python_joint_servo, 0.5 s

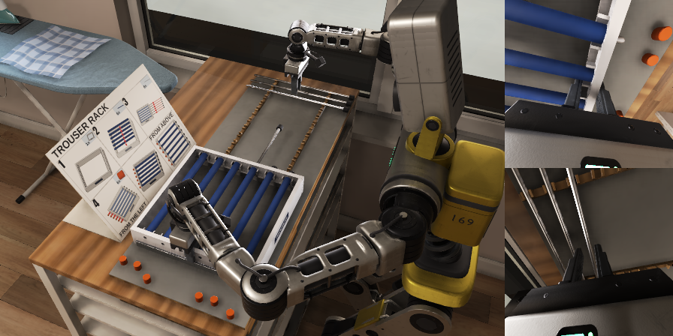R joints 89 61 -87 71 90 -92 11, 496 -443 60, -1 1 -100, 2 100 1, 22. L joints 84 50 -82 85 86 -93 35, 504 287 48, 0 0 -100, 1 100 0, 24. Torso joints 380. Base. Camera 67 906 1063, 29 -65 -70, -92 -39 -2
right.servo_j([1.555, 1.070, -1.527, 1.238, 1.563, -1.602, 0.184])
right.gripper.move(0.022)
left.servo_j([1.466, 0.868, -1.439, 1.489, 1.499, -1.615, 0.609])
left.gripper.move(0.024)
torso.move(0.380)
base.move(0.000, 0.000, 0.000)

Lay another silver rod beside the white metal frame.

right.servo_j([1.492, 1.069, -1.533, 1.247, 1.544, -1.530, 0.191])
left.gripper.move(0.000)
